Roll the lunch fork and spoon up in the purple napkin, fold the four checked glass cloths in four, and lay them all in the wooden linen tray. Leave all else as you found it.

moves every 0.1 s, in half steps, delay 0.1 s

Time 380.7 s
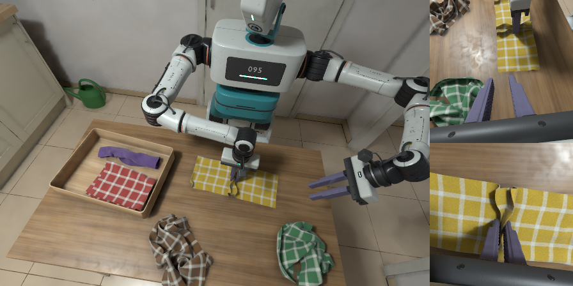C554 R533696351500600500403500523009e463625375 L590659323444582509516500599030e665601382

R498506501500500500500
R498506501500500500496
hold
hold
hold
R500506500500500500497
R500504500
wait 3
R498486501
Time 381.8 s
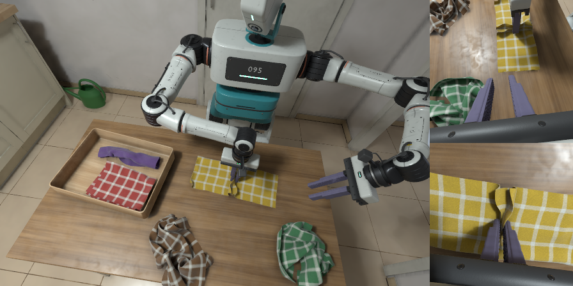C554 R533696351500600500403500523008e462625375 L590659323444582509516500599030e665601382

R500466500
R499456498
R500456500
R500456500
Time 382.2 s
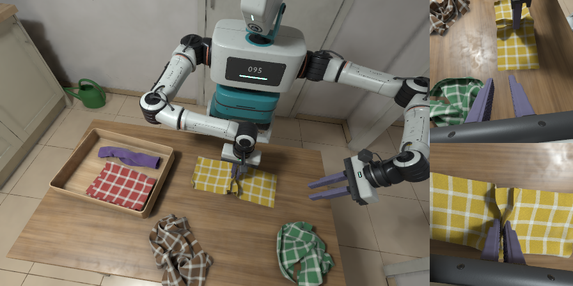C554 R533688351500600500403500523008e462621374 L590659323443582509516500599030e665601382

R500458500
R500456500
R502456499
R500458500
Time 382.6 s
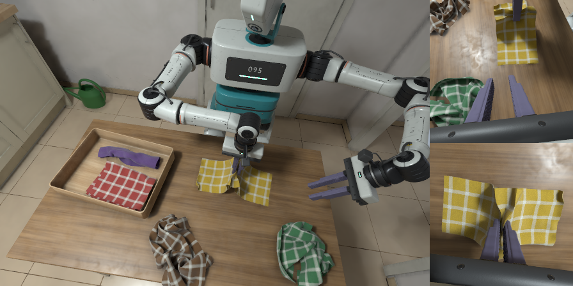C554 R533678351500600500403500523008e462616374 L590659323443582509516500599030e665601382

R500460500
R500476500
hold
R500500500
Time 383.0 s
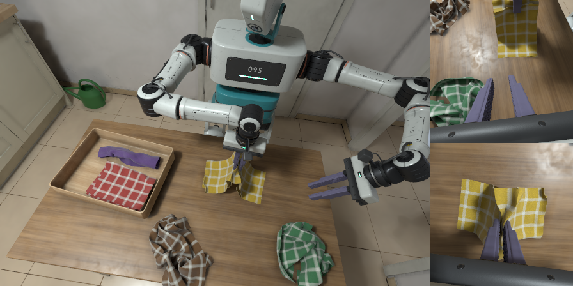C554 R533673351500600500403500523008e462613374 L590659323444582509516500599030e665601382

hold
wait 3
R499474498
R497446500
R496436501
